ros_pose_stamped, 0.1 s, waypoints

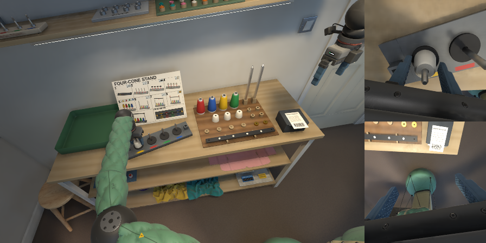R 580 -210 425, 0 0 -100, 0 -100 0, 110. L 932 553 55, 0 0 -100, -54 -84 0, 51. Base. Camera 271 464 855, 64 -19 -75, -39 -91 -11
right_pose: {position: {x: 0.5798, y: -0.2104, z: 0.4245}, orientation: {x: 1.000, y: 0.000, z: -0.001, w: 0.000}}
right_gripper: {position: 0.1100}
left_pose: {position: {x: 0.9323, y: 0.5534, z: 0.0548}, orientation: {x: 0.960, y: -0.279, z: 0.000, w: 0.001}}
left_gripper: {position: 0.0511}
base: {forward: 0.0000, left: 0.0000, turn_left: 0.000}

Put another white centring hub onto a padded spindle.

right_pose: {position: {x: 0.5797, y: -0.2098, z: 0.4247}, orientation: {x: 1.000, y: 0.000, z: -0.001, w: 0.000}}
left_pose: {position: {x: 0.9321, y: 0.5532, z: 0.0875}, orientation: {x: 0.960, y: -0.279, z: 0.000, w: 0.000}}
base: {forward: -0.0004, left: -0.0005, turn_left: 0.000}
